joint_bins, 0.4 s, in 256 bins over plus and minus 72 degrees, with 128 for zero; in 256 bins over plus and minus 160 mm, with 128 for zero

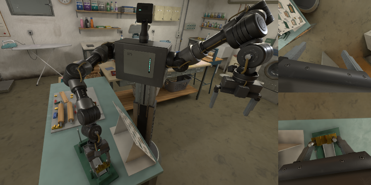R joints 86 1 -124 65 -39 7 -77, 621 -3 969, 16 27 -95, 85 -52 0, 72. L joints -16 136 18 105 -72 41 126, 427 486 1357, 0 0 -100, 0 100 0, 110. Torso joints 916. Base. Camera 946 292 1668, -81 -28 -52, -35 94 5

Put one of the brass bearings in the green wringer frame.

115 122 123 109 135 131 121 134 128 128 128 128 128 128 128 255 128 128 128 128
